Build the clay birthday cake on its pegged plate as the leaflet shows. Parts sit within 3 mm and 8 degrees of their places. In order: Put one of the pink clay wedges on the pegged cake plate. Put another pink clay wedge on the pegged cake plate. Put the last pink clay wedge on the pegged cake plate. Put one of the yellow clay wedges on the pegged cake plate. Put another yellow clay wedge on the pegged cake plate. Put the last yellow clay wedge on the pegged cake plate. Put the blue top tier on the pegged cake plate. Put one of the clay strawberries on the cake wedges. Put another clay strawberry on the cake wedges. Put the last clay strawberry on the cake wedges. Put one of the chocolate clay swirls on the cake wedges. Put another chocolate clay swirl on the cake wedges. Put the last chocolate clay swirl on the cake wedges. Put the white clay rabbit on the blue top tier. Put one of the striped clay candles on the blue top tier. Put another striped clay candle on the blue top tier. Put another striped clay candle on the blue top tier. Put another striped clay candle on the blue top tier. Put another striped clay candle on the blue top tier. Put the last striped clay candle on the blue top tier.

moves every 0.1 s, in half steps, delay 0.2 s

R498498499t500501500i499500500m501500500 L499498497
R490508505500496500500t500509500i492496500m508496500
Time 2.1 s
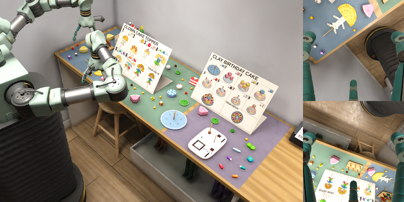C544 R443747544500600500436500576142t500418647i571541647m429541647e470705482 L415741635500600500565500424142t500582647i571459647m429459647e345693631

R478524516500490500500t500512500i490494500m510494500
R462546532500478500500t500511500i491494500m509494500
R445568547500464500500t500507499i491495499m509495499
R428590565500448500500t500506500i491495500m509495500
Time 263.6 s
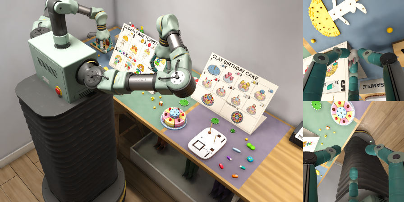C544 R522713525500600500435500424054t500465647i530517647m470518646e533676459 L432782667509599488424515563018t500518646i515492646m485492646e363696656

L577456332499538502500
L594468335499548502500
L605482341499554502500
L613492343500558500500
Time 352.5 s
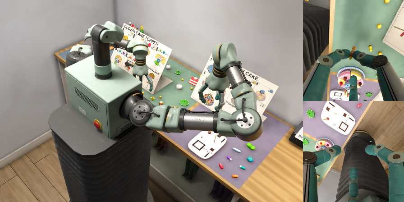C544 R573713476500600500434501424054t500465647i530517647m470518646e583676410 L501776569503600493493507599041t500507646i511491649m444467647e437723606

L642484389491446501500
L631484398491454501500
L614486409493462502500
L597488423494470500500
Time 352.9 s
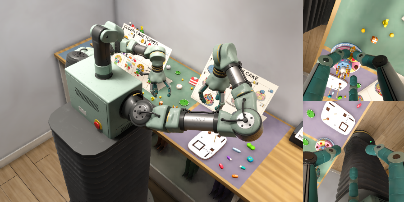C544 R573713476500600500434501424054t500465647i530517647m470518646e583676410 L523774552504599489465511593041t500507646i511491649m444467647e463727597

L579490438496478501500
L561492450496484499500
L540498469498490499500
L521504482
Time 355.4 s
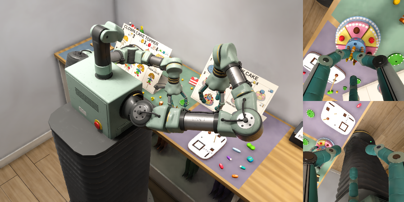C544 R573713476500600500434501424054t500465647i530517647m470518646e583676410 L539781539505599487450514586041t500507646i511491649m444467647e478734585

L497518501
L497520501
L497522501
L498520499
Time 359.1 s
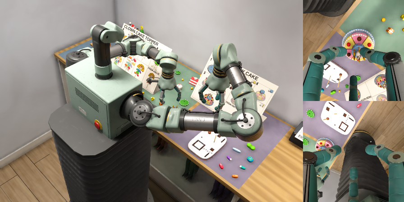C544 R573713476500600501434501424054t500465647i530517647m470518646e583676410 L528764534501600500450500587058t500522646i520488647m444467647e483718586

hold
L499488483t500515500i513493499m524514500
L502476463t500524500i520489499m517510500
L504460436t500522500i519489500m510506499
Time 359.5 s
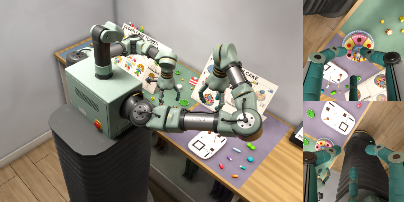C544 R573713476500600500434500424054t500465647i530517647m470518646e583676410 L527763533500600500450500586058t500526646i523487647m449470647e483718586

L507450416
L507446408
L507448410e557462441
L504454423e550460445
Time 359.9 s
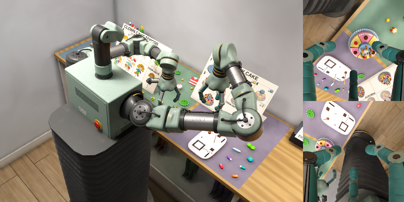C544 R573713476500600500434501424054t500465647i530517647m470518646e583676410 L528757523500600500450500587078t500548646i541477647m459476646e491714579

L502462437
L499474458
hold
hold
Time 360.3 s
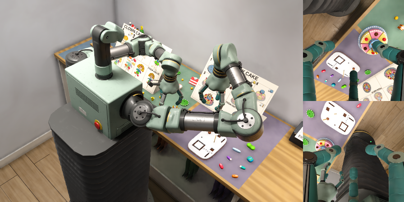C544 R573713476500600500434501424054t500465647i530517647m470518646e583676410 L529752512500600501450500587079t500548646i541476647m459476646e497709572

hold
hold
hold
hold
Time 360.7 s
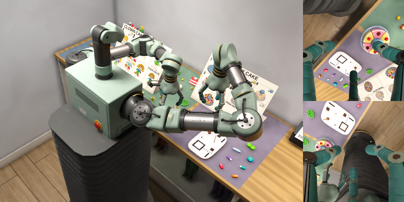C544 R573713476500600500434501424054t500465647i530517647m470518646e583676410 L529751511500600500450500587079t500548646i541476647m459476646e498709571

hold
hold
hold
hold
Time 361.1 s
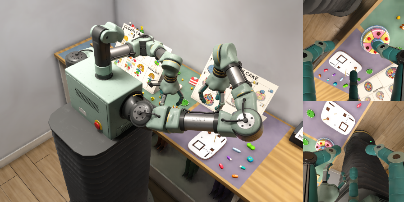C544 R573713476500600500434501424054t500465647i530517647m470518646e583676410 L529751511500600500450500587079t500548646i541476647m459476646e498709571

hold
hold
hold
hold
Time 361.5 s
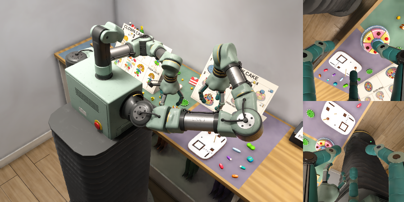C544 R573713476500600501434501424054t500465647i530517647m470518646e583676410 L529751511500600500450500587079t500548646i541476647m459476646e498709571

done
